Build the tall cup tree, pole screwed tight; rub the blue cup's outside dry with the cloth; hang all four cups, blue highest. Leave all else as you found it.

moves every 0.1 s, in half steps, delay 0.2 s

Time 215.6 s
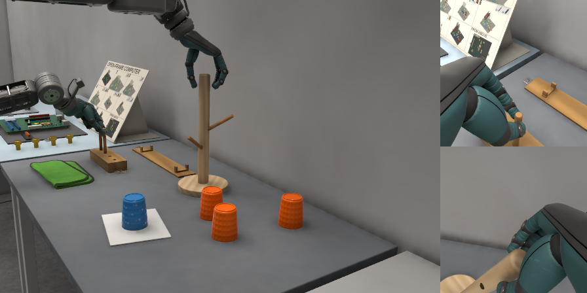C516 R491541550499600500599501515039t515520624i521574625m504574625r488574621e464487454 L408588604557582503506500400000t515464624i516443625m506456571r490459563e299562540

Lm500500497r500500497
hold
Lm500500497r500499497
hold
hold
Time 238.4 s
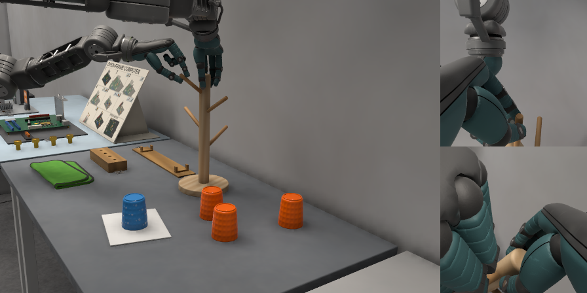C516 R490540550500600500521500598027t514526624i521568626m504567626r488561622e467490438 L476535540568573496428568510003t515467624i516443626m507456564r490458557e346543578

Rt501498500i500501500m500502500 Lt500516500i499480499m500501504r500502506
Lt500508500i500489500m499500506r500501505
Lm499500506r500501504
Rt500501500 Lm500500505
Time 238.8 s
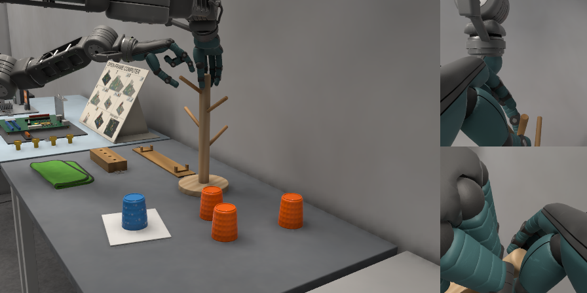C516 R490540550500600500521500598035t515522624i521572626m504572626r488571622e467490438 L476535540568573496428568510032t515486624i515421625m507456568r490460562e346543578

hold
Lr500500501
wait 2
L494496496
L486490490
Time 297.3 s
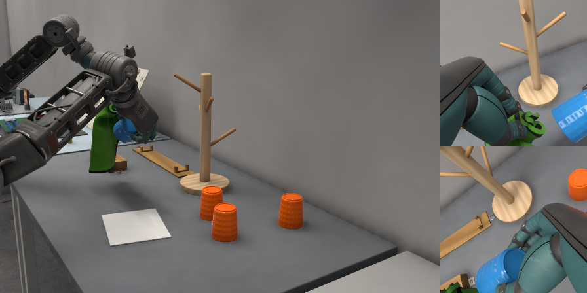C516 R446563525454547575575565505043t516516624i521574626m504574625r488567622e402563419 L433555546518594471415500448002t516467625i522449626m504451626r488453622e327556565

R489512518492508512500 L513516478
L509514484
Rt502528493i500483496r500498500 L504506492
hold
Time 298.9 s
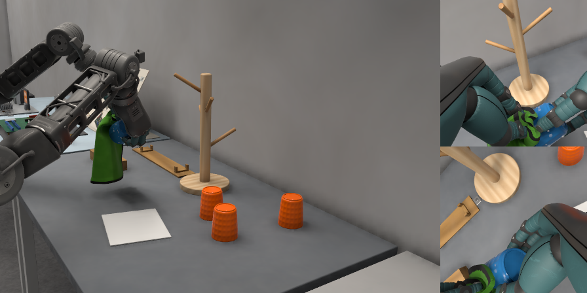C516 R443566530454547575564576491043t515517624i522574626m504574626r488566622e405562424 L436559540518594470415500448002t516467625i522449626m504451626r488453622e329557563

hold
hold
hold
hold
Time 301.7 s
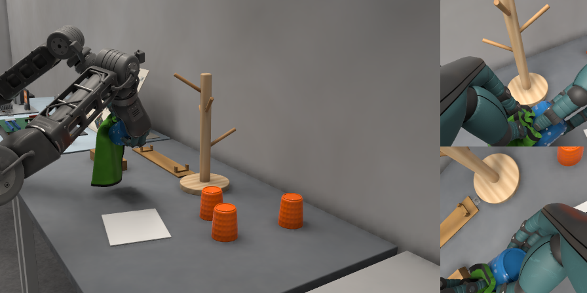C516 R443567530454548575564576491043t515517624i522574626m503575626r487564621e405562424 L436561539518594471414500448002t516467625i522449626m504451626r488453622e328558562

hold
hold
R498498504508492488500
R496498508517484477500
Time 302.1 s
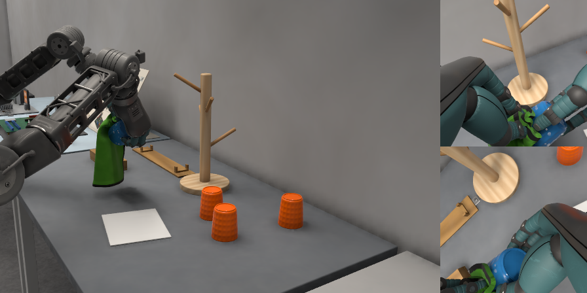C516 R443567530454548575564576491043t515517624i522574626m503575626r487564621e405562424 L436561539518594471414500448002t516467625i522449626m504451626r488453622e328558562

R489502516519482473500 L500502498
R485506522519482473500
R483508525521480469500
R483506523523478465500
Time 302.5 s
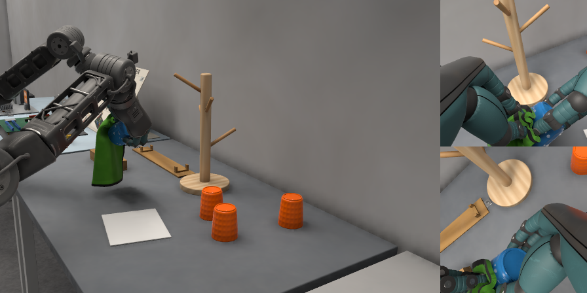C516 R442567532454547575575566504042t515517624i522574626m503575626r487564621e404562419 L436561539518594471414500448002t516467625i522449626m504451626r488453622e328558562

R486502514530472453500 L500500496
R492498508536464443500
R494498502538460437500
R496496500538460435500
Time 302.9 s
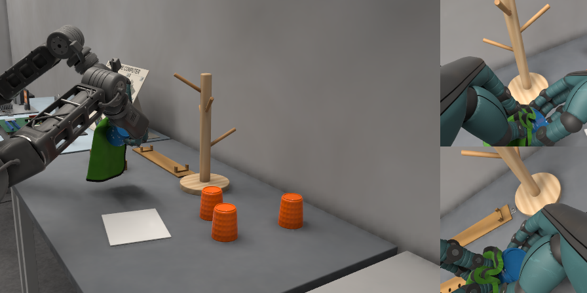C516 R439568535454547575587540529042t515517624i522574626m503575626r487565621e403561410 L436560540518594471414500449002t516467625i522449626m504451626r488453622e328558562

R496496498540462437500
R498494496538464441500 L502502500
R506490488530474455500
R513486482519482471500 L502502500
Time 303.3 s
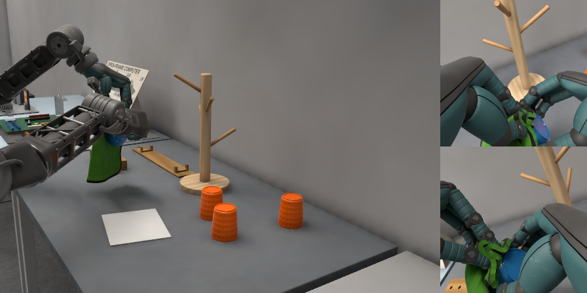C516 R438568535453547575581490557042t514517624i522573626m503575626r487565621e419551397 L436560539518594471414500448002t516467625i522449626m504451626r488453622e328558562

R508488486515484476500
R506492490517484475500e608404506
R506496492519484473500
R498496494519480473500
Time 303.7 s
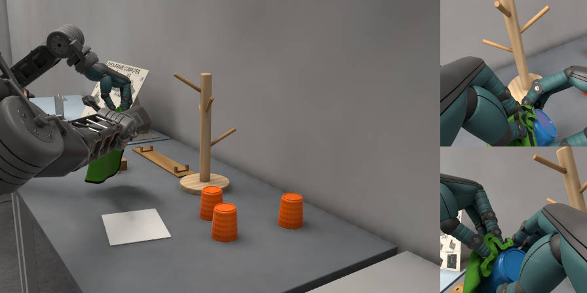C516 R440567532454548575568465565042t514516624i522573626m503574626r487564621e441533394 L436560539518594471414500448002t516467625i522449626m504451626r488453622e328558562

R496496492521476467500 L498502500
R500494490525472459500
R498496492532466449500
R494498496536462441500
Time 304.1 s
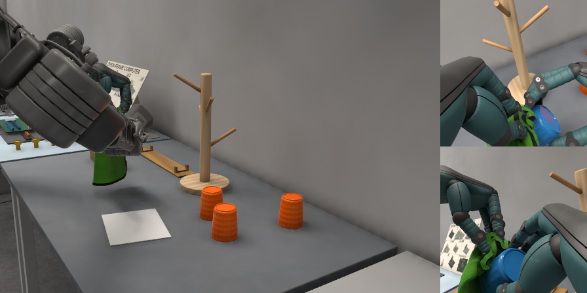C516 R441567530454547575548442566042t515516624i521573626m503574626r487564621e451523398 L436560539518594471414500449002t516467625i522449626m504451626r488453622e328558562

R494498496534462443500
R498498494530466451500
R502496488525472459500
R504494486525474463500
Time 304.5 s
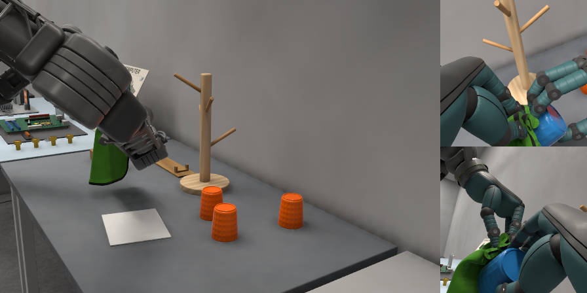C516 R442566529454548575506417556042t515516624i522573626m503574626r487564621e455520405 L436560539517594471414500449002t516467625i522449626m504451626r488453622e328558562

R502498490527472457500
R500502500532468449500 L500502500
R496506510530470451500
R491508516527472457500 L500502500
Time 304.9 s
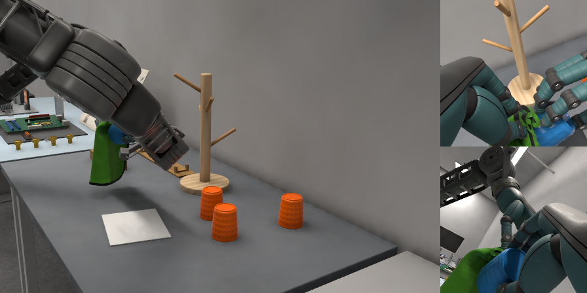C516 R442565526454547575470412537042t515516624i522573626m503574626r487563621e457519411 L436560539518594471414500448002t516467625i522449626m504451626r488453622e328558562

R494506510528472455500
R500502500530470451500
R508494488523474461500 L502502498
R513490480517482473500
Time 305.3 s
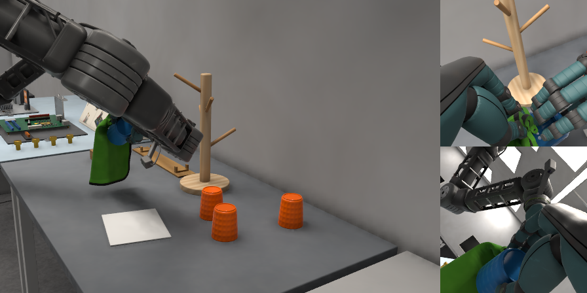C516 R441567528455547575437423510042t516516624i522573626m503573625r487563621e459519419 L436561539517594471414500448002t516467625i522449626m504451626r488453622e328558562

R511492482519480471500
R508494488525474459500
R504500502528472455500
R498504510525474457500
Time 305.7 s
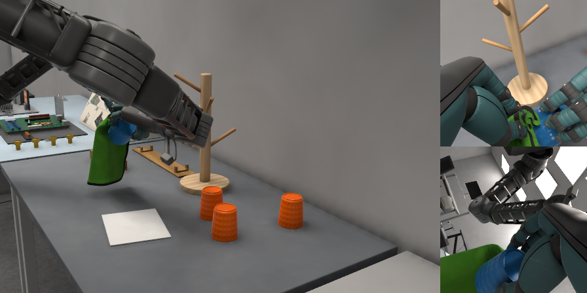C516 R443565525454547575420441488042t516516624i522573626m503573626r487563621e461516421 L436561539518594471414500448002t516467625i522449626m504451626r488453622e328558562

R491510516525474461500 L500502500
R491508518525474461500
R491508518521478465500e507482524
R489508520517482471500
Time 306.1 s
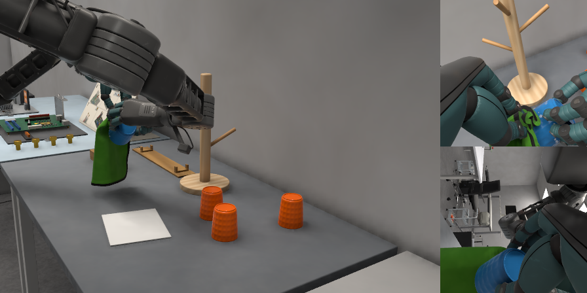C516 R443566527454547575411471464042t516516624i522573626m503573626r487563621e462513426 L436561539518594471414500448002t516467625i522449626m504451626r488453622e328558562

R487510522513488478500 L500502498
R487512524508492486500
R489510522513488480500 L500502498
R491508520519480469500
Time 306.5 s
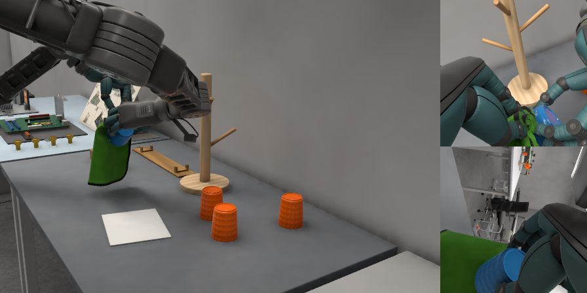C516 R441568531455547576413493452042t516516624i522573626m503573626r488563621e463511430 L436561540518594471414500448002t516467625i522449626m504451626r488453622e328558562

R498502510523476463500
R504494498523476463500
R511490484519480467500
R513488480517484471500
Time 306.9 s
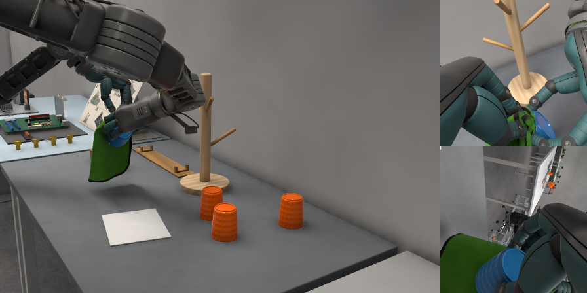C516 R440570533454546576422518441042t517516624i522573626m503573626r488562621e464509432 L436561540518594471414500448002t516467625i522449626m504451626r488453622e328558562

R508492490519480467500
R500500504525476461500
R493504518525474461500
R491506520523478463500
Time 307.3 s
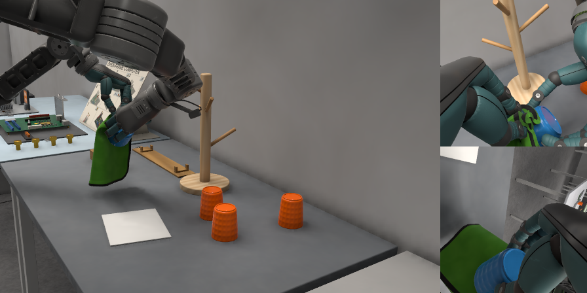C516 R441568531454547575438544435042t517516624i522573626m503573626r488563621e465504429 L436561539518594471414500448002t516467625i522449626m504451626r488453622e328558562

R496502512523476459500e506476500
R502496500528472455500e506470486
R508490488525474459500
R513488482521478467500
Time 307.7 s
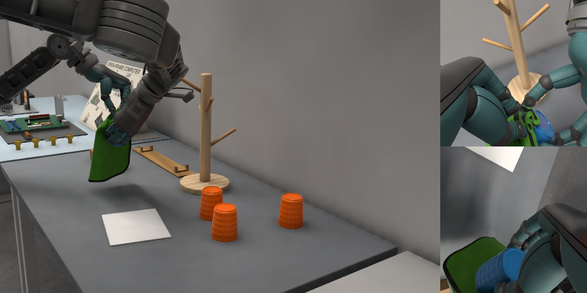C516 R440569533454547576466570437042t517516624i522573626m503574626r488563621e466500428 L436561539518594471414500448002t516467625i522449626m504451626r488453622e328558562

R511488482517482471500
R506490488517482473500
R502494496513488482500 L500502502
hold
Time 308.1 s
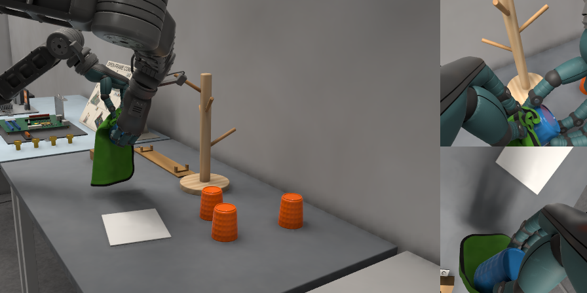C516 R442567530454547575494583445042t518517624i522574626m503574626r488563621e467496422 L436561539518594471414500449002t516467625i522449626m504451626r488453622e328557562

L502502500
hold
hold
L500502500
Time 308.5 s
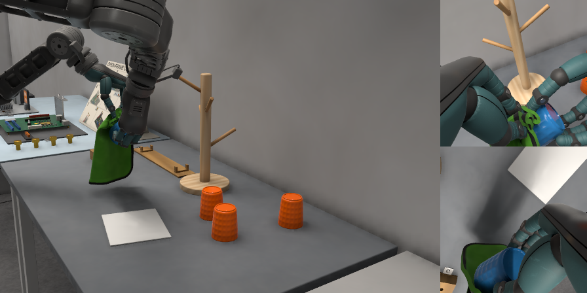C516 R443567530454547575502585448042t518517624i522574626m503574626r488563621e467496422 L436561539518594471414500448002t516467625i522449626m504451626r488453622e328557562

hold
hold
hold
hold
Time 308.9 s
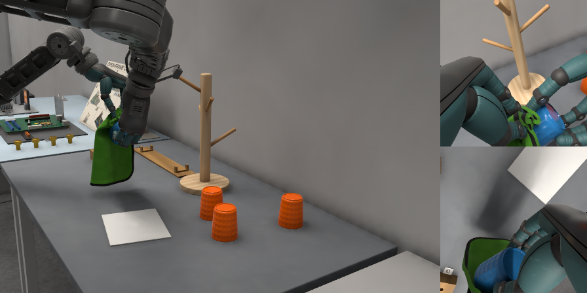C516 R443567530454547575502585448042t518517624i522574626m503574626r488563621e467496422 L436561540518594471414500448002t516467625i522449626m504451626r488453622e328557562

hold
hold
hold
hold
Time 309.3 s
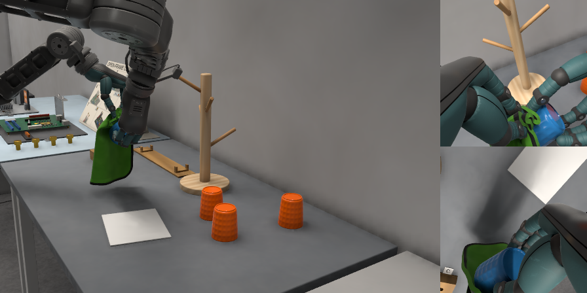C516 R443567530454547575502585448042t518517624i522574626m503574626r488563621e467496422 L436561540518594471414500448002t516467625i522449626m504451626r488453622e328557562

hold
hold
hold
hold
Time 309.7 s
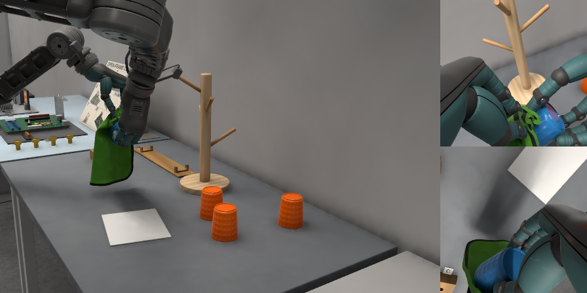C516 R443567530454547575502585448042t518517624i522574626m503574626r488563621e467496422 L436561540518594471414500448002t516467625i522449626m504451626r488453622e328557562

hold
hold
hold
hold
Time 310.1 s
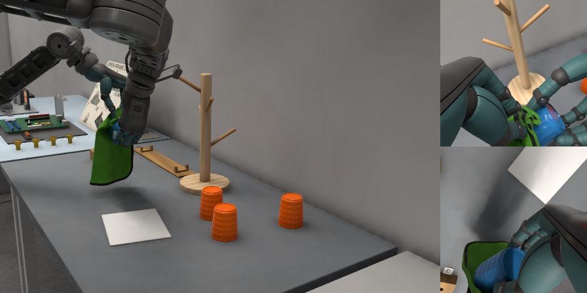C516 R443567530454547575502585448042t518517624i522574626m503574626r488563621e467496421 L436561540518594471414500448002t516467625i522449626m504451626r488453622e328557562

hold
hold
hold
hold
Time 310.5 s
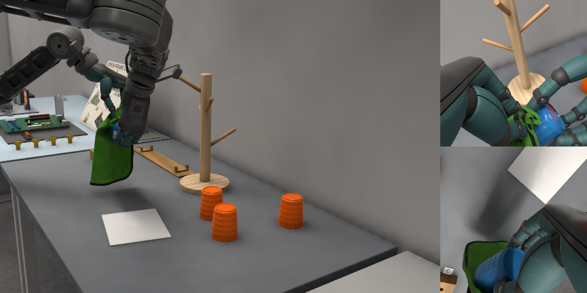C516 R443567530454547575502585448042t518517624i522574626m503574626r488563621e467496421 L436561540518594471414500448002t516467625i522449626m504451626r488453622e328557562

hold
hold
hold
hold
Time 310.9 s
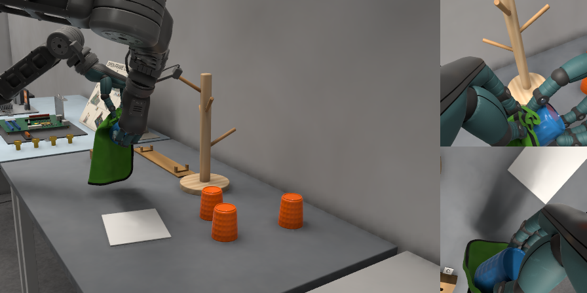C516 R443567530454547575502585448042t518517624i522574626m503574626r488563621e467496421 L436561540518594471414500448002t516467625i522449626m504451626r488453622e328557562

hold
hold
hold
hold
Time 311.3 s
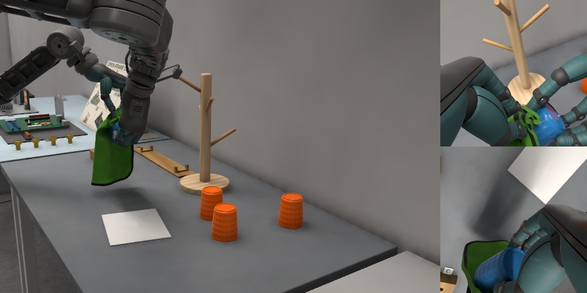C516 R443567530454547575502585448042t518517624i522574626m503574626r488563621e467496421 L436561540518594471414500448002t516467625i522449626m504451626r488453622e328557562

hold
hold
hold
hold
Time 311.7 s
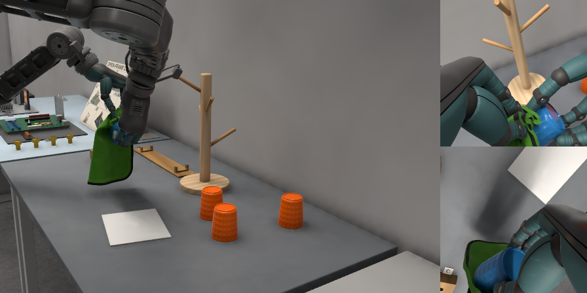C516 R443567530454547575502585448042t518517624i522574626m503574626r488563621e467496421 L436561540518594471414500448002t516467625i522449626m504451626r488453622e328557562

hold
L496494508
R498500500498502502500 L487486518
R498502498492508512500 L469484529
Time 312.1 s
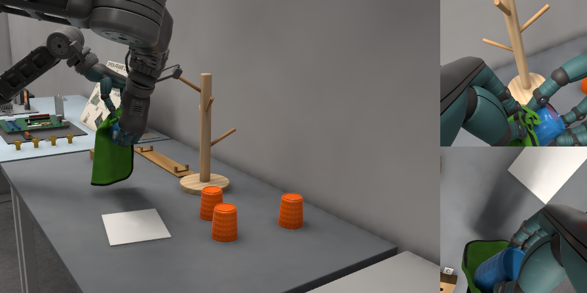C516 R443567530454547575502585448042t518517624i522574626m503574626r488563621e467496422 L436561540518594471414500448002t516467625i522449626m504451626r488453622e328557563

R500504498487514522500i498482496m501488497r500498500 L451490532
R500506498483518527500 L431506526
R498504500483516527500 L421520517
R498500500489510518500t500528493r500501500 L428524510
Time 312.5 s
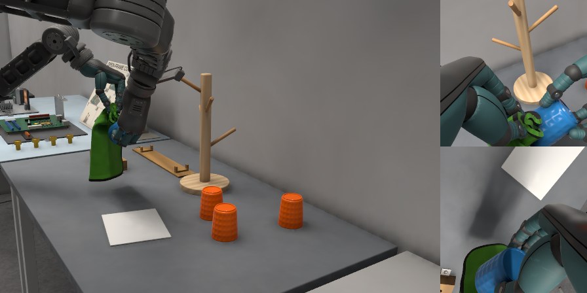C516 R442567530454547576490582443042t517517624i522574626m503574626r487562621e467497423 L429558545518594471414500448002t516467625i522449626m504451626r488453622e319557566

L446520506
L472512503
Rr501498499 L490504500
L500500500
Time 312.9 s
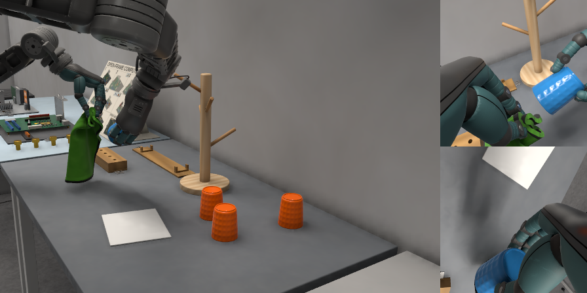C516 R442567530454547575478576439042t517517624i522574626m503574626r487563621e467498424 L416563547518594471414500448002t516467625i522449626m504451626r488453622e304555567

hold
hold
hold
hold
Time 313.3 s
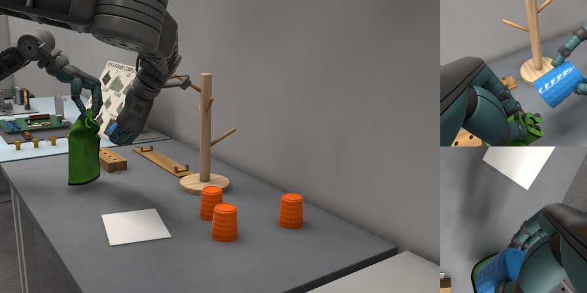C516 R442567530454547575478576439042t517517624i522574626m503574626r488563621e467498424 L415563547518594471414500448002t516467625i522449626m504451626r488453622e304555567

hold
hold
hold
hold
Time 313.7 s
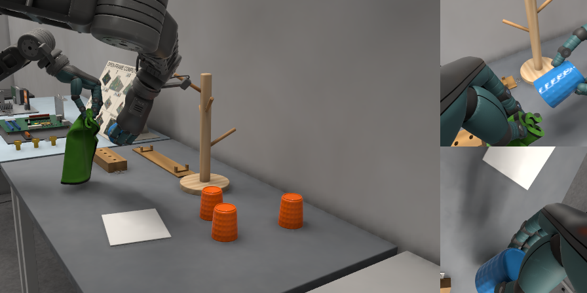C516 R442567530454547575478576439042t517517624i522574626m503574626r488563621e467498424 L415563547518594471414500448002t516467625i522449626m504451626r488453622e304555567

R500502498487512520500
R500504498475526541500
R498504500462540561500
R496502500453546572500
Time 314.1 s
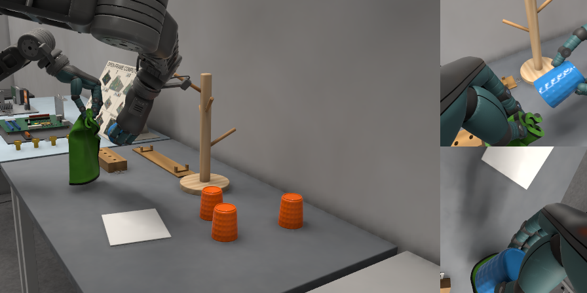C516 R442568530454547575469571437042t517517624i522574626m503574626r488563621e466500425 L415563547518594471414500448002t516467625i522449626m504451626r488453622e304555567

R496500498451550580500
R494500498451552582500e490540512
R494500498451552582500
R496498500451550582500
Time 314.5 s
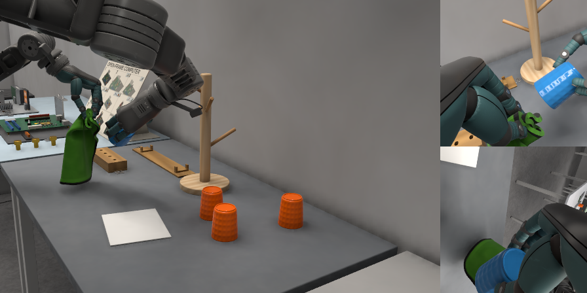C516 R442568529454548575423521440042t517517624i522574626m503574626r488563621e464508429 L415563547518594471414500448002t516467625i522449626m504451626r488453622e304555567

R496498500451550582500
R496498500451550578500
R496498498458544569500
R498496500468534555500
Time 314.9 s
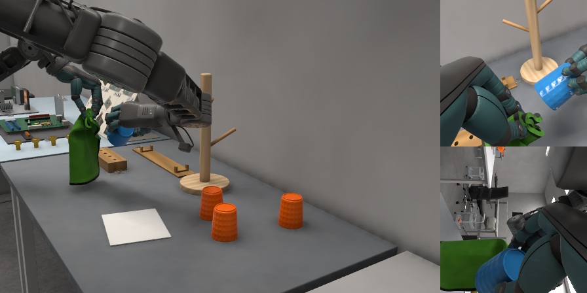C516 R441568529454547575414455475042t517517624i522574626m503574626r488563621e461517426 L415563547518594471414500448002t516467625i522449626m504451626r488453622e304556567

R500498500483520531500
hold
hold
hold
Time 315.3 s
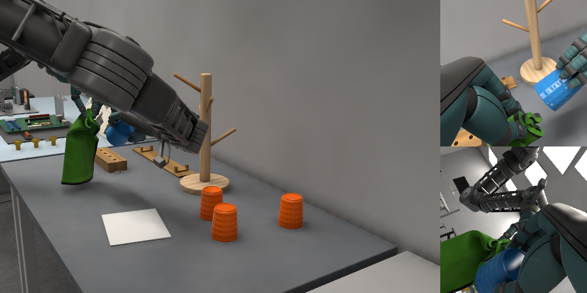C516 R441567529454547575432427503042t517517624i522574626m503574626r488563621e459520421 L415563547518594471414500448002t516467625i522449626m504451626r488453622e304556567

hold
Rt501529493r500499500
hold
hold
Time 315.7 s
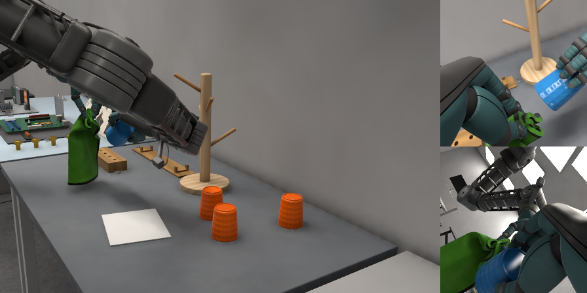C516 R441567529454547575431427503042t517517624i522574626m503574626r488563621e459520421 L415563547518594471414500448002t516467625i522449626m504451626r488453622e304556567

R500498500489510518500
R498498502479524535500e495504476
R498498500466536555500
R498496502460542567500
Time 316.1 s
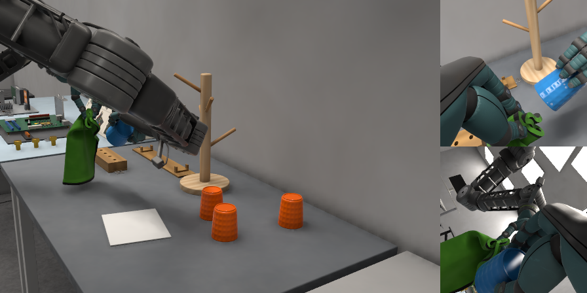C516 R441567529453547575437423509042t517517624i522573626m503574626r488563621e459520419 L415563547518594471414500448002t516467625i522449626m504451626r488453622e304556567

R500496502455546575500
R500496502455548575500
R502496502455548575500
R502496502455548575500
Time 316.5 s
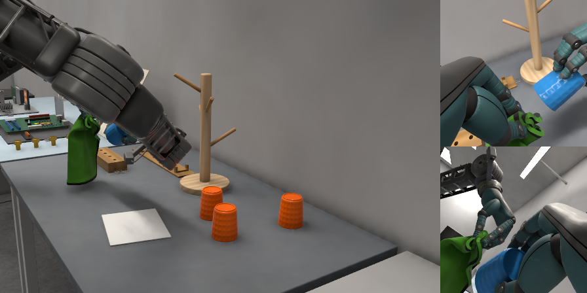C516 R441567530454547575486412546042t517517624i522573626m503574626r488563621e455522407 L415563547518594471414500448002t516467625i522449626m504451626r488453622e304555567

R504496504455546575500
R504498504458544571500
R504498502466536555500
R500500500477524537500e449544470
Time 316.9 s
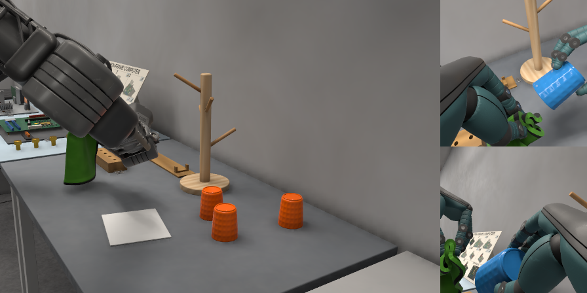C516 R441566530454547575546440566042t517517624i522573626m503574626r488563621e449525396 L415563547518594471414500448002t516467625i522449626m504451626r488453622e304555567

R500500502483518527500
R504500500487514520500
R502502498494508510500
R504500498
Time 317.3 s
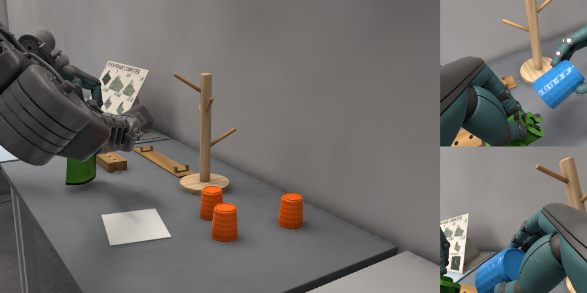C516 R441566531453547575569467564042t517517624i522573626m503574626r488563621e436536391 L415563547518594471414500448002t516467625i522449626m504451626r488453622e304555567

hold
hold
hold
hold
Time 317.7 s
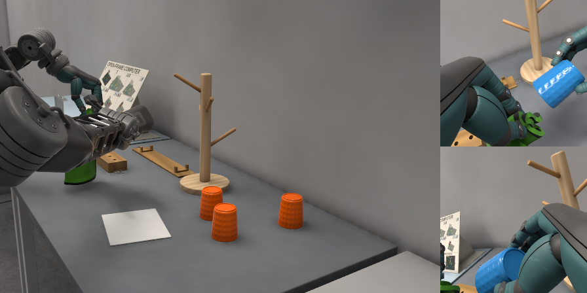C516 R441566530454547575571469563042t517517624i522573626m503574626r488563621e435537391 L415563547518594471414500448002t516467625i522449626m504451626r488453622e304555567

hold
hold
hold
hold
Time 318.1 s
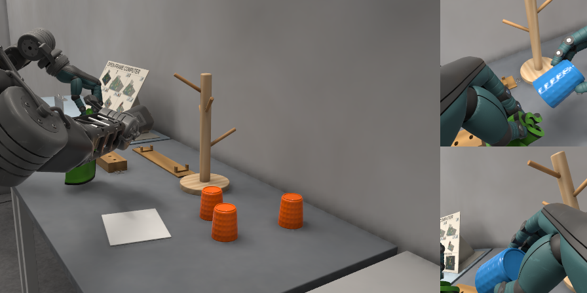C516 R441566530454547575571469563042t517517624i522573626m503574626r488563621e435537391 L415563547518594471414500448002t516467625i522449626m504451626r488453622e304555567

hold
hold
hold
hold
